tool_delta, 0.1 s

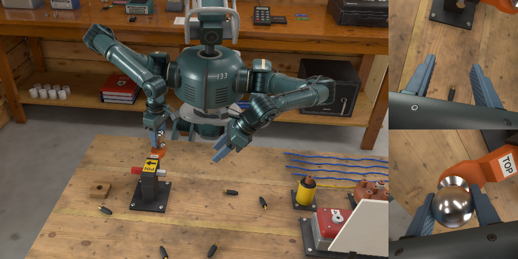R -122 775 1031, 0 100 0, -40 0 -92, 47. L 76 701 867, -58 81 6, 11 0 99, 49. Base. Camera 908, 0 58 82, 100 -1 0

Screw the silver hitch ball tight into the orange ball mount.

R500501499500500501526 L500500500
